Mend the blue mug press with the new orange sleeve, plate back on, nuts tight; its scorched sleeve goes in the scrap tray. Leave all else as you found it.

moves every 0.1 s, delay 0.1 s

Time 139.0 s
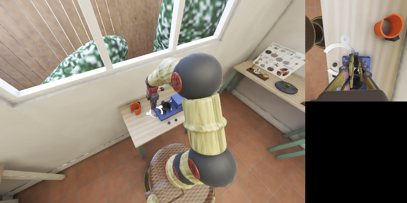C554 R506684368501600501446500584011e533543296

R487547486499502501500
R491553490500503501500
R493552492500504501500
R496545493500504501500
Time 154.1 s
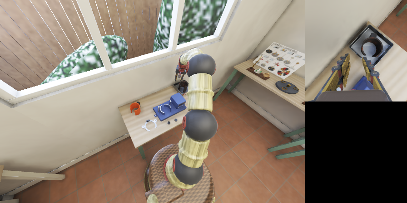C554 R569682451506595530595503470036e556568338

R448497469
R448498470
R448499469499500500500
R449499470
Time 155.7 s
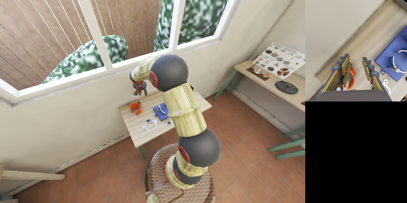C554 R481682400508595529596500473036e518551308

R450500471
R452501472500498501500
R460507476500499501500
R470513481
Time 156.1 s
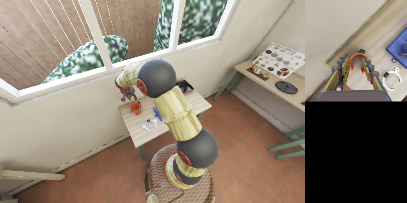C554 R462683389508595531597499476036e510553304

R482522489501501501500
R491528494501502501500
R498527497
R500520499
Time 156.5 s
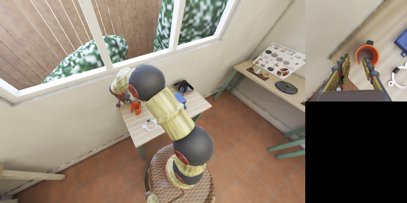C554 R456693386509595531597500474036e505557305

R502510499
hold
hold
hold
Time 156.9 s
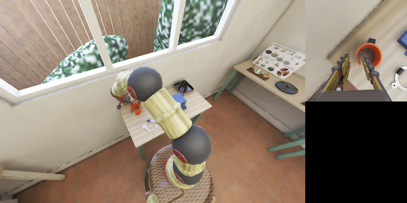C554 R456697385508595531597500474036e503560307

hold
hold
R502499500
R503499501
hold
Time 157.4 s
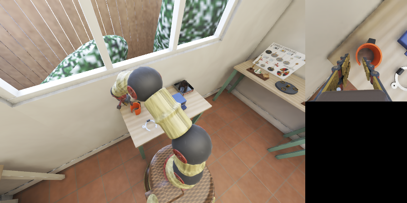C554 R456697386508595531597500474036e503560307

hold
hold
R502502501
R503508504
R503516504
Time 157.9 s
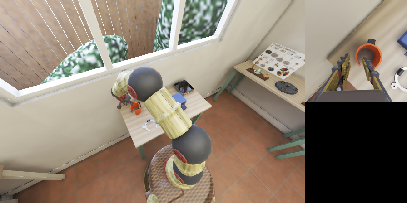C554 R456698386508595531597500474036e503560308

R502522502
R502522501
R502518502
R502514503
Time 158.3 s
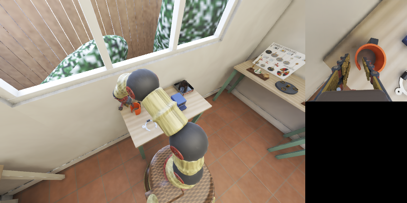C554 R457706387509595531597500474036e501565311

R503512503
R503507502
hold
hold
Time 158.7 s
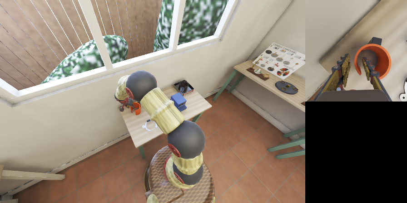C554 R457712389508595531597500474036e499569314

R501497499500500500464
R501498499
hold
hold
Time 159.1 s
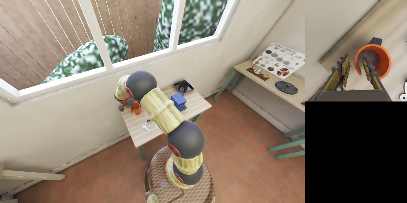C554 R457712389508595531597500474036e499569314

hold
hold
hold
hold
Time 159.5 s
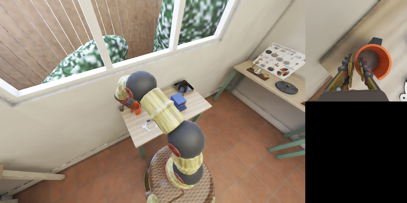C554 R457712389509595531597500474011e499569314

hold
hold
hold
hold
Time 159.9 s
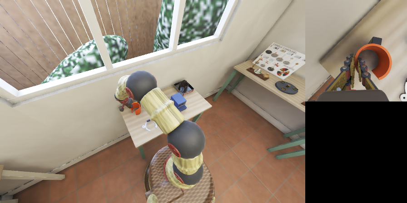C554 R457712389508595531597500474006e499569314

hold
hold
R502489499
R502479499
R501464500
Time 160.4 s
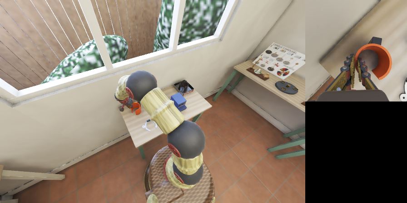C554 R458710389508595531597500474006e501566312

R503455499
R502444500
R503440499
R504440499
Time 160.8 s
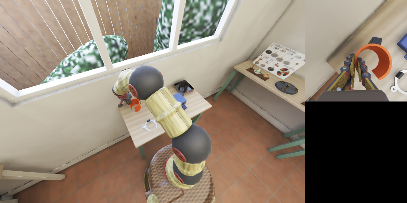C554 R458694389508595531597500474006e505559307

R506443499
R513454498499497499500
R522466496498492499500
R536481494496486499500
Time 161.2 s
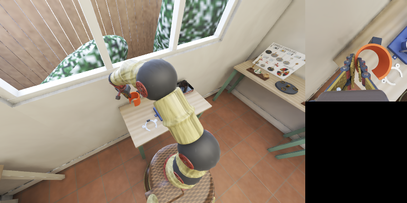C554 R460672389508595531597500476006e513549300

R548490492495480499500
R556496490494477499500
R559498490495476499500
R559499490497476499500
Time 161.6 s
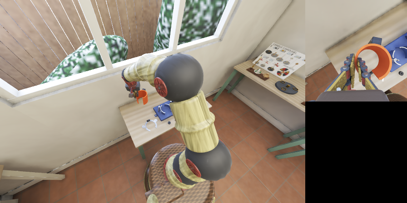C554 R481667385499597524600500507006e529541292

R559500489498477500500
R559499489499478501500
R559499490500478501500
R559499490502478501500
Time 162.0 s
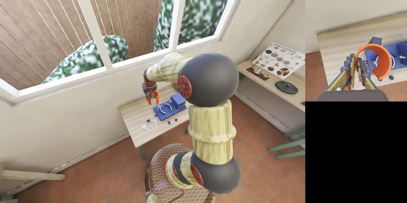C554 R502668381490597520594503535006e537538287

R557500490503479501500
R548504491503482500500
R537510494502485500500
R522521496
